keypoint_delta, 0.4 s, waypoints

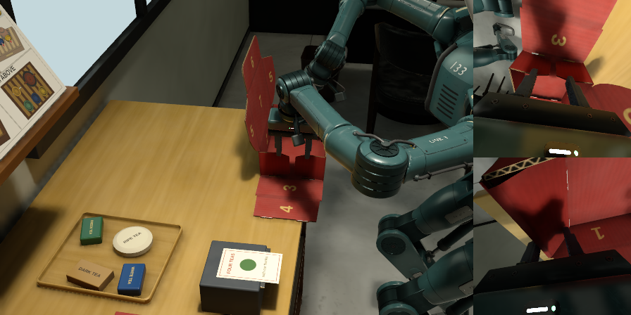R 122 790 1336, -46 89 9, -19 0 -98, 43. L 114 762 1122, 4 97 26, -98 -1 20, 56. Base. Camera 1644, -2 57 82, 100 3 0

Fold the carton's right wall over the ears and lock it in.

R498513502501502496503502505 L499513501498503495507500493 B500500500
